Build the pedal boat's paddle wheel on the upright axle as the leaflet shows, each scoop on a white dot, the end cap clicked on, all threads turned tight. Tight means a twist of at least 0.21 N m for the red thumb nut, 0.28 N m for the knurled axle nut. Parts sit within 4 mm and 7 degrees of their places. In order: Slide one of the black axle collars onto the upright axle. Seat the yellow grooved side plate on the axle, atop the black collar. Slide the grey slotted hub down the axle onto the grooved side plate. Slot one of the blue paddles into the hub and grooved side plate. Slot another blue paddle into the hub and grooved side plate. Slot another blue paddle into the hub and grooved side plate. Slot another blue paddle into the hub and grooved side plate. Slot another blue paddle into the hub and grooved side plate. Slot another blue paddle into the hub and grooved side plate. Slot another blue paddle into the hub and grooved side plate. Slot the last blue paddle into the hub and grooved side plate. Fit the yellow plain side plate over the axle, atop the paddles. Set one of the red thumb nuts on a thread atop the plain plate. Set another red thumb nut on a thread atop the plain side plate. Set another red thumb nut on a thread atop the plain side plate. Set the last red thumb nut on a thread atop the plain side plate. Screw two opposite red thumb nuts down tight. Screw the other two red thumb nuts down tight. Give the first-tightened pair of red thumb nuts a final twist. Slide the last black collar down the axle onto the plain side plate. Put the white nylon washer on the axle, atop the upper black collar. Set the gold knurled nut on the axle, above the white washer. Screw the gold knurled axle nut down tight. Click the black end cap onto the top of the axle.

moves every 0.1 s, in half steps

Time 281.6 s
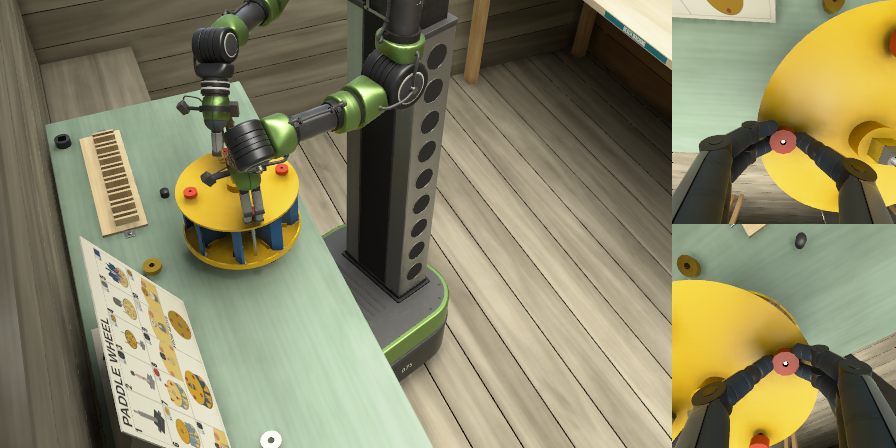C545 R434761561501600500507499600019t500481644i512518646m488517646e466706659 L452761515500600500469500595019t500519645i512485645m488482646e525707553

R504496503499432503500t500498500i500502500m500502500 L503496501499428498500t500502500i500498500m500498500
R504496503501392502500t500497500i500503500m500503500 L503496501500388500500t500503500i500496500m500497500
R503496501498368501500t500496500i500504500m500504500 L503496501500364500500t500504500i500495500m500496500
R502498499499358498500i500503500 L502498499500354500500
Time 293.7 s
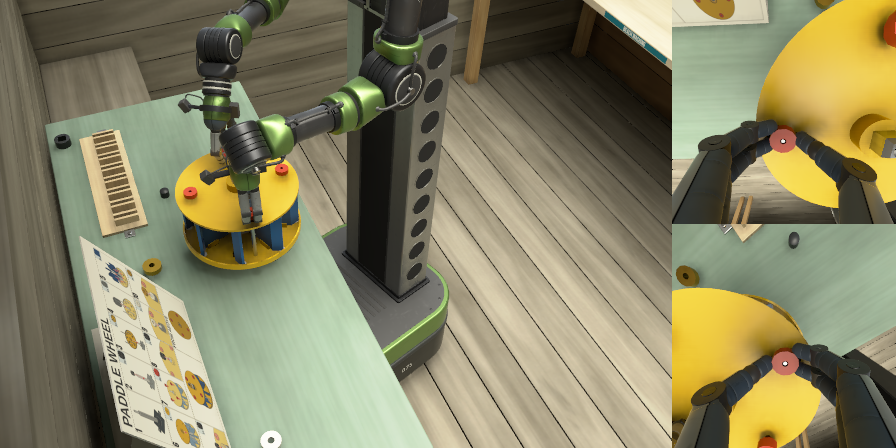C545 R434761561500600500511500599020t500480645i512517647m488517646e466706660 L452761515500600500472500596020t500520645i512484646m488482646e524707553

R504496503500408500500t500498500i500502500m500503500 L503496501500406500500t500502500i500497500m500498500
R504496503500380500500t500497500i500503500m500504500 L503496501500376500500t500503500i500496500m500496500
R503496501499364498500t500496500i500506500m500506500 L502498499500360500500t500504500i500495500m500496500
R502498499497358499500t500495500 L500498500500354500500
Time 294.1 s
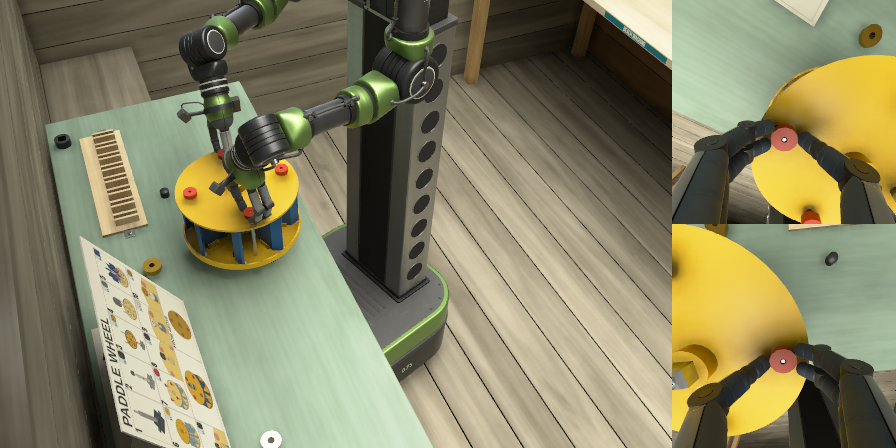C545 R435761562499600501453499588028t500476645i512521647m488521646e465707654 L453761515501600500422501562027t500524645i512480646m488478647e532708559

R502498499499358498500t500498500 L500498500498354501500
R500500500499364498500t500504500i500494499m500496500 L498500501498362501500t500495500i500504501m500505500
R500498500501382497500t500504500i500494499 L499498503497382504500t500495500i500504501m500505500
R501498502501414497500t500504500i500495500 L498498501497414504500t500495500m500505500
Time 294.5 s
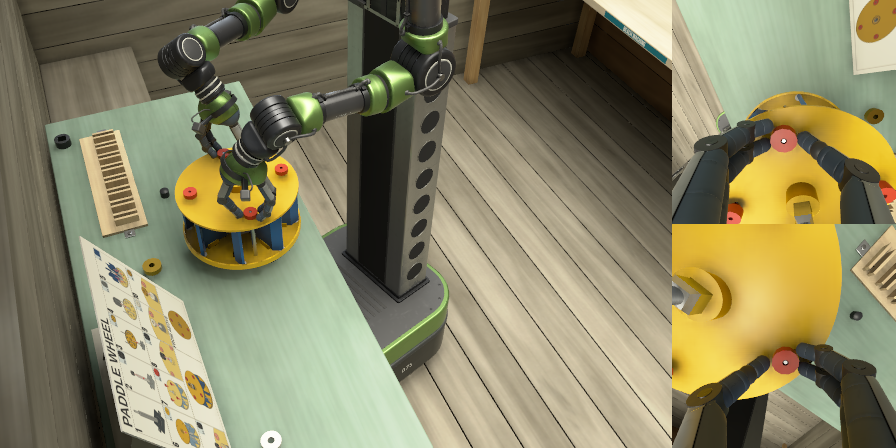C545 R434761561499600499405500531026t500477645i512520646m488521646e460708643 L453761514502600501401502488024t500522645i512481647m488480647e540707565

R503500501502470499500t500504500i500496500m500496500 L499498503497470504500t500499500i500501500m500501500
R503502501502526499500t500504500m500496500 L501500502498526501500t500494498i500505498m500505498
R501502502502578499500t500504500i500501500m500501500 L502502504498578501500t500488495i500510496m500511496
R501500502500610500500t500503499i500497499m500496499 L502500504500614500500t500484493i500513495m500513495
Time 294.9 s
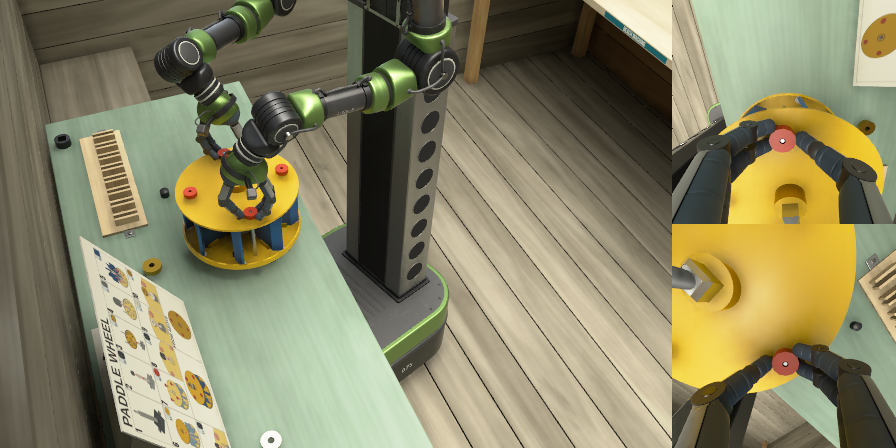C545 R434761561500600500405500530022t500480645i512518647m488520647e459708642 L453761514501600500401501488020t500520645i512483646m488482646e541707565

R501500502500630500500t500509496i500492497m500491497 L500500504501636502500i500511496m500511496
R501500502498640501500t500514493i500487495m500487495 L499498503501646502500t500485494i500511496m500512496
R501498502498644501500t500514494m500489496 L501498502501648502500t500487496i500510497m500511497
R501498502498642501500t500515495i500487496m500489497 L501498502501644502500t500485494i500511496m500512496
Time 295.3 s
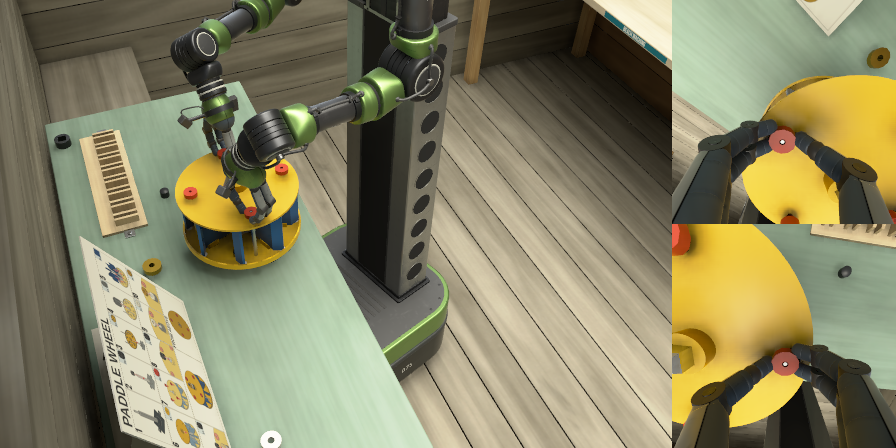C545 R434761561500600501452499588018t500482644i512516646m488517646e465707653 L452761515501600499422501562019t500519644i512484646m488482646e532707559

R501496502496622502500t500515495 L503498501503626501500
R503496501496592502500t500511496i500491497m500492497 L503498501503594501500t500488496i500508497m500509497
R503496501496536502500t500504499i500497499m500498499 L503496501502538499500t500496499i500503499m500503499
R503496501498482501500t500499500i500501500m500501500 L502496499502480499500t500501500i500499500m500499500
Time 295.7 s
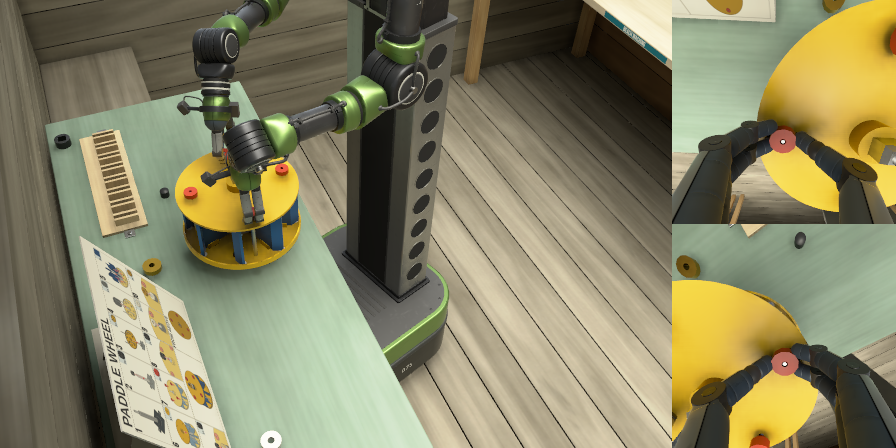C545 R434761561501600501506499600018t500481644i512516646m488516646e466706659 L452761515500600500467500594019t500519645i512484646m488482646e525707553

R503496501500426500500t500498500i500502500m500502500 L502496499500424500500t500502500i500498500m500498500
R503496501500388500500t500497499i500503499m500503499 L502496499500384500500t500503500i500497500m500497500
R503496501498366501500t500497499i500504499m500504499 L503496501500362500500t500503500i500496500m500496500
R503496501497358499500m500503500 L501496502500354500500t500503500
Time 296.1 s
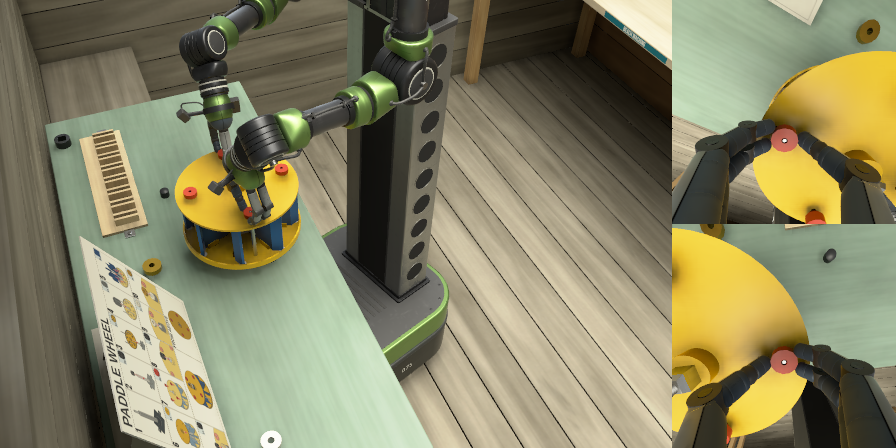C545 R435761562500600501457499590025t500477644i512520645m488520645e465707654 L453761514501600500425501566026t500523645i512481646m488479646e531708559

R500498500497358499500t500499500i500503500m500503500 L501498502498354501500
R500500500499362498500t500500501i500499501m500499501 L498500501498358501500t500498501i500502501m500503501
R500500500499380498500t500507501i500498501m500497501 L498500501497376504500t500496501i500504501
R503498501501404497500t500502501i500497501m500497501 L497498499497404504500m500505500
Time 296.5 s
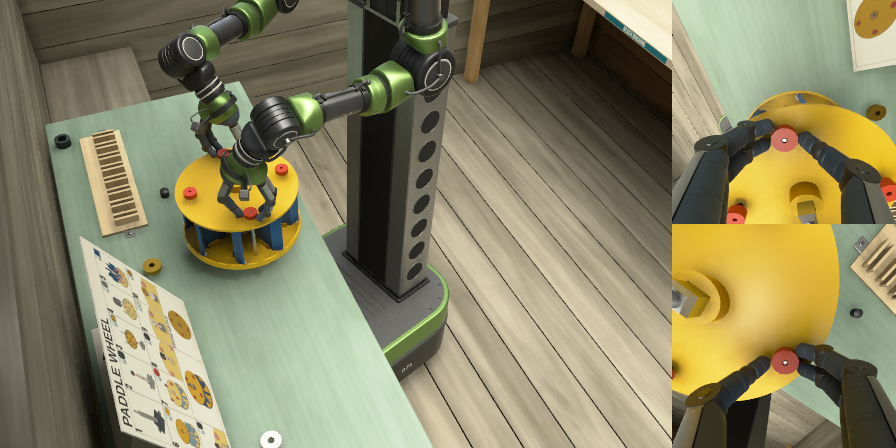C545 R434761561500600499406500534026t500478645i512521646m488521646e460708643 L453761514502600501400502491026t500523646i512481647m488479647e540707565

R501500502502458499500t500503501i500496501m500496501 L498498501497458504500t500495500i500503500m500505500
R502500504502514499500t500499500i500500501m500499500 L499500503499514503500t500497499i500503499m500503499
R501502502502568499500t500506498i500496498m500496498 L502500504498570501500t500493497i500506498m500506498
R501502502500606500500t500512495i500491496m500491496 L502500504498608501500t500491496i500508497m500508497
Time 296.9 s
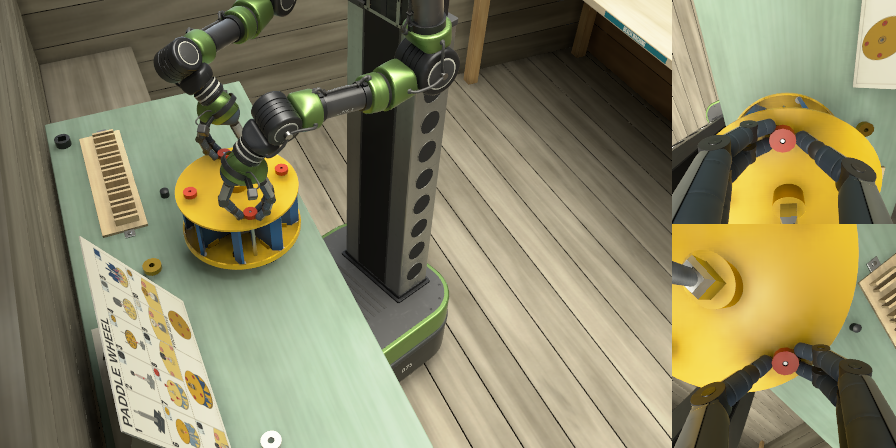C545 R434761561500600500404500528022t500480645i512519647m488519647e459708642 L453761514501600500401501485021t500521646i512483647m488482647e541707565

R501500502500628500500t500516493i500488495m500488495 L501500502499632503500
R501498502500640500500t500515494 L499498503501644502500t500490496i500508497
R501498502500644500500 L501498502501648502500t500487495i500510496m500509497
R501498502498644501500m500489497 L501498502503648501500t500484494i500511496m500511496
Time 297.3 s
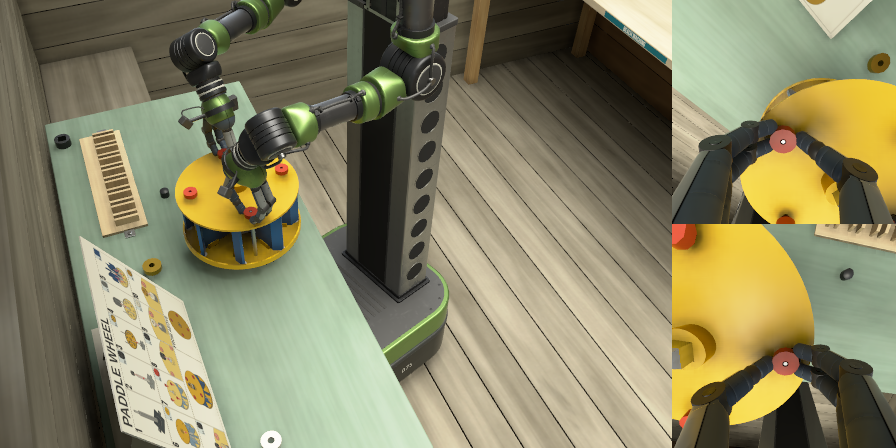C545 R434761561501600502449499586019t500481644i512518646m488517645e464707652 L452761515501600499419501558019t500520645i512484646m488483646e533707560

R501498502496626502500 L501498502503630501500
R501496502496602502500 L503498501502606499500
R500496500496568502500 L503496501502568499500
L503496501502536499500
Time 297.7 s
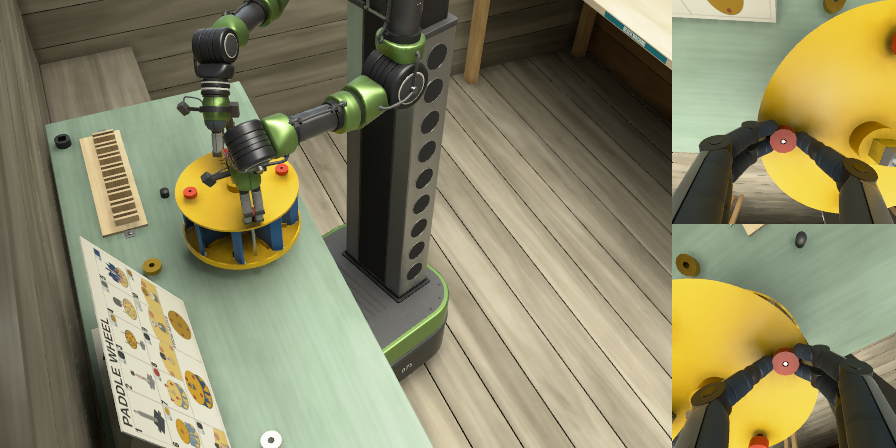C545 R434761561501600501509499600019t500482644i512518646m488517646e466706659 L452761515499600500470500595019t500520645i512485646m488484646e525707553

hold
hold
hold
hold
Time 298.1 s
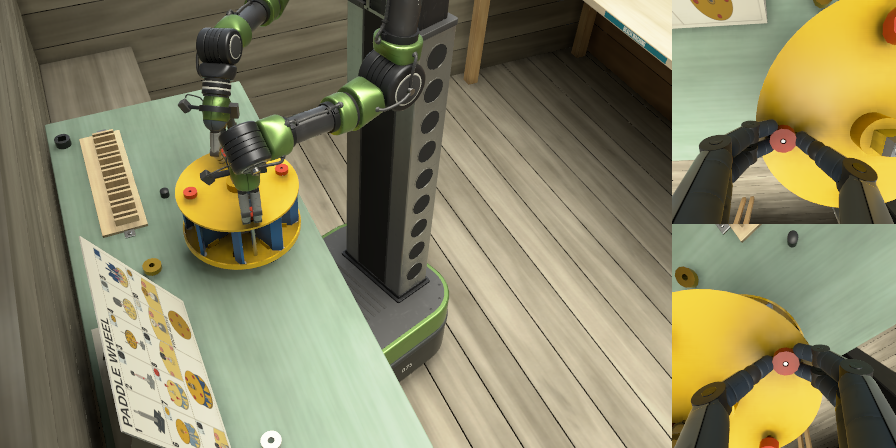C545 R434761561501600500515500599019t500482644i512518646m488517646e466706660 L452761515500600501476499597018t500520645i512485646m488483646e524707552

R501496502500478500500t500509497i500493498m500493498 L503496501499478498500t500491497i500507498m500506498
R504496503500450500500t500502500i500499500m500499500 L502494499499450498500t500498500i500501500m500501500
R502496504501414502500t500499500i500501500m500501500 L502494499500410500500t500501500i500499500m500499500
R504496503500384500500t500498500i500502500m500503500 L503494501498382501500t500502500i500497500m500498500
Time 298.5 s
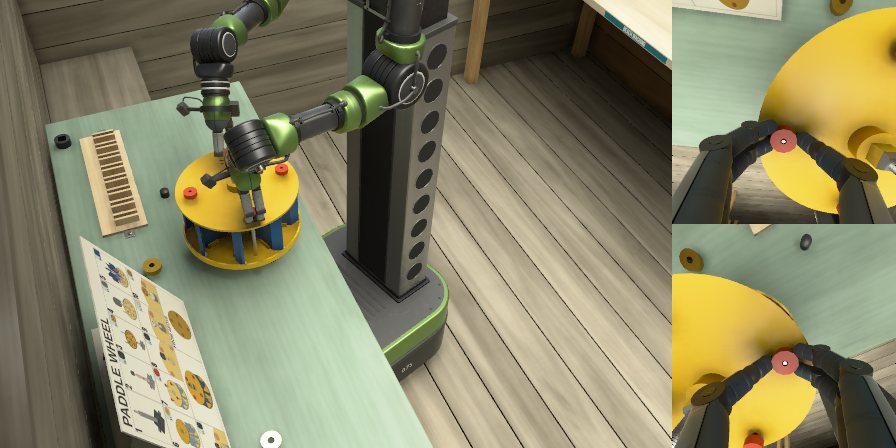C545 R434761561500600501492499600021t500480645i512519646m488517646e466706658 L452761515501600500454500589022t500522645i512484646m488482646e526707554

R504496503498366501500t500497500i500503500m500504500 L503496501498362501500t500503499i500496499m500497499
R503498501497358499500t500497500i500504500m500504500 L503498501500354500500t500504500i500493500m500495500
R502498499497358499500t500498499 L501500502501352502500t500504500i500493500m500495500
R500500500499362498500t500502500i500497500m500497500 L499500503499356503500t500498501i500502501m500502501
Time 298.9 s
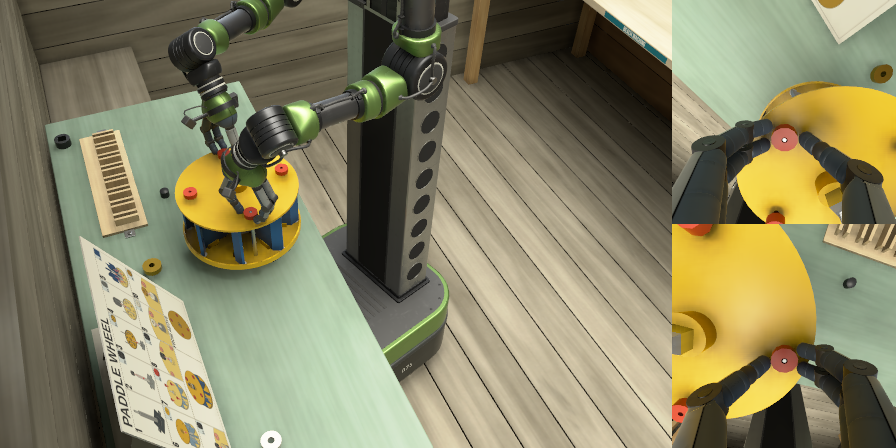C545 R435761562499600500425499566028t500477645i512523646m488521646e463707649 L453761514502600501404502529031t500525645i512478646m488478646e536707562

R500500500501378497500t500503501 L498500501497376504500i500504501
R501500502501406497500m500496500 L498498501497404504500t500496500
R501500502502458499500t500503500i500496500m500497500 L498498501497458504500t500495500i500504500m500505500
R503500501502514499500i500499500m500499500 L499500503499514503500t500495500
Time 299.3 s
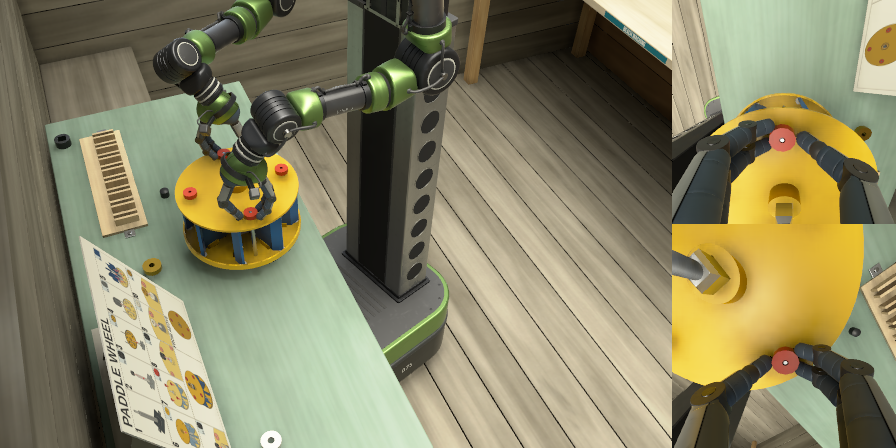C545 R434761562500600499401500514023t500479646i512520647m488518647e458707640 L452761514501600501404501471023t500521645i512481647m488480647e542707565

R502500499502568499500t500508497i500494498m500494498 L502500504498570501500t500496499i500504499m500504499
R500500500500606500500t500513495i500490496m500490496 L502500504500608500500t500492497i500508497m500507497
R501500502500628500500t500514494i500489496m500488495 L501500502498632501500
R501500502500640500500t500515494m500486495 L500498500501644502500t500492497
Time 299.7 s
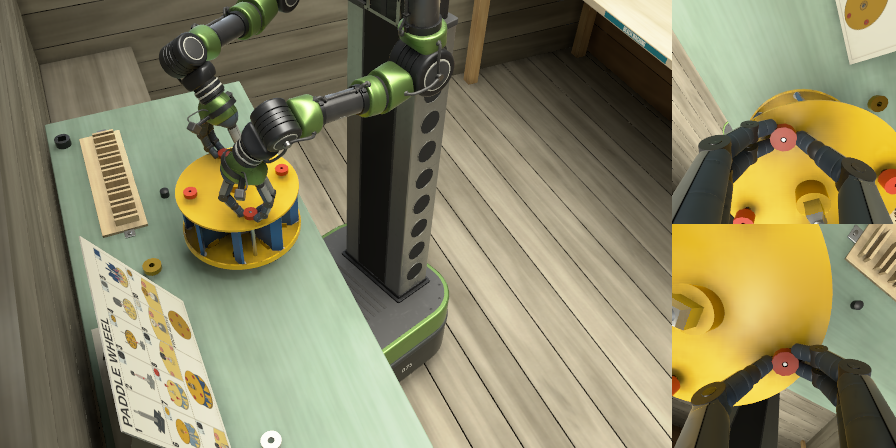C545 R434761561500600501419500558018t500481644i512516645m488518646e462707647 L453761515501600500402502520019t500520645i512484646m488484646e538707564

R501498502500644500500 L501498502502650504500t500490496i500507498m500505498
R501498502498644501500i500494498 L501498502503650501500t500487495i500508497m500507498
R501498502496628502500 L504498503503632501500t500486494m500509497
R501498502496604502500 L504498503502608499500t500486494i500508497
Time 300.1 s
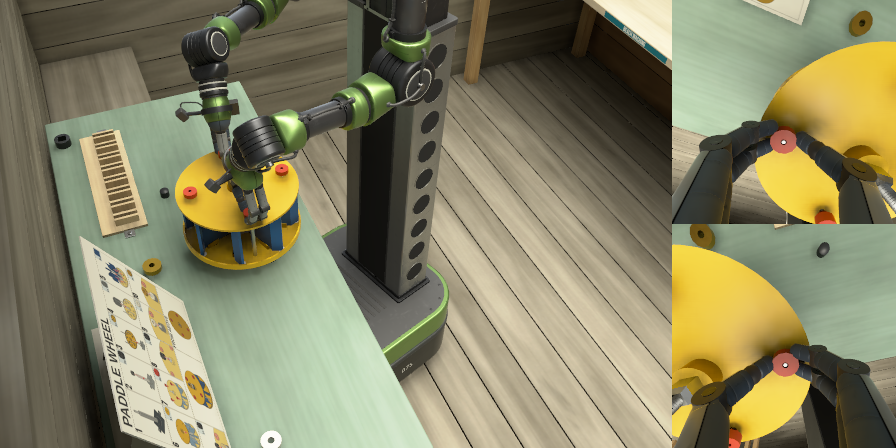C545 R434761561501600502485499599017t500482644i512515645m488518646e466706657 L452761514500600499448501585019t500520645i512485646m488483646e528707556

R503496501496568502500 L506498504502570499500m500510496
L506496504502538499500t500485494i500508497m500511496
Lm500512496
R503498501499506503500
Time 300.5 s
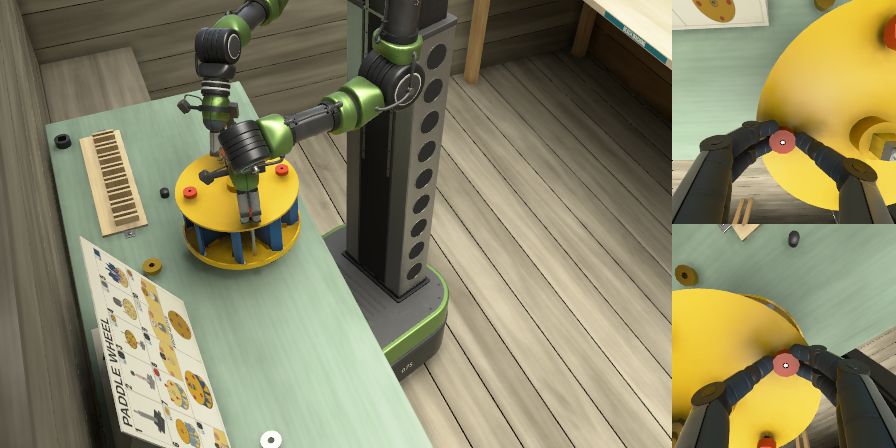C545 R434761561501600500514500599017t500482644i512515645m488518646e466706660 L452761515499600500475500597018t500519644i512486645m488482646e524707553

Rt500513495m500485494 L507498501
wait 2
Rt500508497i500497499m500491497 Lt500491497i500505499m500507498
Rt500501500i500499500m500498500 Lt500498500i500501500m500501500
Rt500499500i500501500m500501500 Lt500501500i500499500m500499500
